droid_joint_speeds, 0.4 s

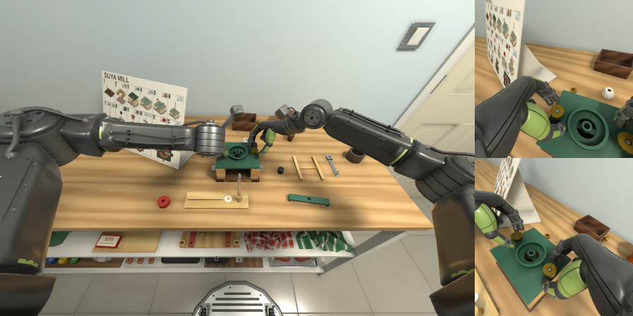R joints 78 42 -77 94 89 -51 30, 536 -66 104, -21 42 -88, 89 45 0, 40, tips 15 20 124, 23 74 125, 6 75 125, -10 40 66, -21 39 59. L joints 96 27 -101 112 47 -89 143, 530 60 103, 33 -33 -89, -71 -70 -1, 40, tips 15 -19 124, 24 -74 125, 6 -74 125, -10 -40 66, -21 -39 60. Torso joints 410. Base. Head 0 46. Camera 105 -1 500, 70 0 -72, 0 -100 0

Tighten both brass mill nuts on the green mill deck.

[-0.03, -0.01, -0.01, 0.02, -0.04, 0.03, 0.03, 0.74, 0.002, 0.024, -0.003, 0.000, -0.013, -0.001, 0.000, -0.013, -0.001, 0.000, 0.000, 0.000, 0.000, 0.000, 0.000, -0.03, 0.00, -0.01, -0.02, -0.03, 0.03, 0.01, 0.75, 0.002, -0.022, -0.003, -0.001, 0.013, -0.001, 0.000, 0.015, -0.003, 0.000, 0.000, -0.002, 0.000, 0.000, -0.003, 0.000, 0.000, 0.000, 0.000, 0.00, 0.00]
